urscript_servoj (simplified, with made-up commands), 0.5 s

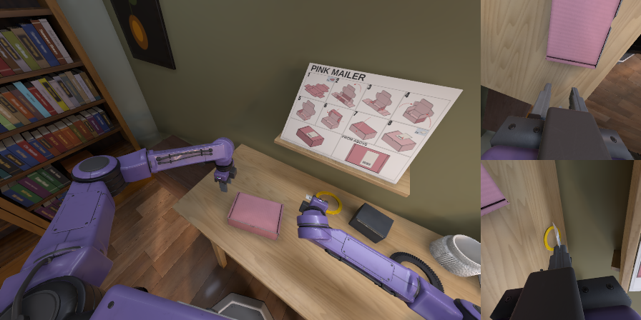R joints 37 46 116 127 -144 -115 32, 511 -190 202, 77 -28 -57, 54 -20 82, 0. L joints 85 41 84 93 -65 -97 -14, 533 173 176, 0 0 -100, -100 10 0, 38. Torso joints 810. Base. Camera 129 18 767, 68 16 -71, 22 -98 0
right: servoj([0.6462, 0.8101, 2.0218, 2.2128, -2.5151, -2.0023, 0.5669])
right: rq_move(254)
left: servoj([1.4823, 0.7203, 1.4649, 1.6182, -1.1321, -1.6897, -0.2470])
left: rq_move(153)
set_torso([0.810])
set_base([0.000, 0.000, 0.0000])

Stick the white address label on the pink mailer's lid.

right: servoj([0.7279, 0.5099, 1.7452, 2.1826, -2.5859, -2.2381, 0.7343])
right: rq_move(255)
left: servoj([1.4822, 0.7203, 1.4653, 1.6171, -1.1312, -1.6896, -0.2479])
set_base([0.000, 0.000, 0.0003])
